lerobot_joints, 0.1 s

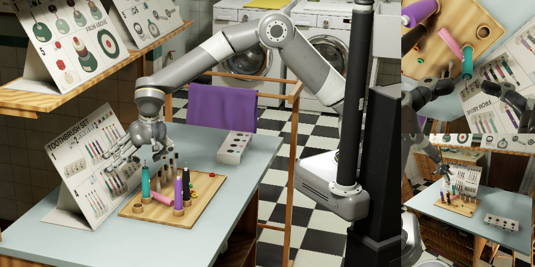R joints -50 37 12 86 -51 66 -15, 472 499 1022, 33 -9 -94, 26 97 0, 39, tips 0 -32 158, 30 123 158, 0 30 160, -30 123 158. Torso joints 788. Camera -1173 1296 1867, 79 -48 -38, -52 -86 0
{"j1.pos": -50.1, "j2.pos": 37.0, "j3.pos": 12.3, "j4.pos": 86.4, "j5.pos": -50.8, "j6.pos": 65.9, "j7.pos": -14.9, "grip.pos": 26, "thumb_x.pos": 0.0, "thumb_y.pos": -32.2, "thumb_z.pos": 157.7, "index_x.pos": 30.3, "index_y.pos": 123.3, "index_z.pos": 158.3, "middle_x.pos": 0.0, "middle_y.pos": 30.2, "middle_z.pos": 160.3, "ring_x.pos": -30.3, "ring_y.pos": 123.3, "ring_z.pos": 158.3, "t1.pos": 788.1}

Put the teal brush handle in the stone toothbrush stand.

{"j1.pos": -49.9, "j2.pos": 37.3, "j3.pos": 12.2, "j4.pos": 86.5, "j5.pos": -50.7, "j6.pos": 65.2, "j7.pos": -14.6, "grip.pos": 26, "thumb_x.pos": 0.0, "thumb_y.pos": -32.1, "thumb_z.pos": 157.7, "index_x.pos": 30.3, "index_y.pos": 124.7, "index_z.pos": 157.1, "middle_x.pos": 0.0, "middle_y.pos": 30.3, "middle_z.pos": 160.2, "ring_x.pos": -30.3, "ring_y.pos": 124.5, "ring_z.pos": 157.5, "t1.pos": 787.9}
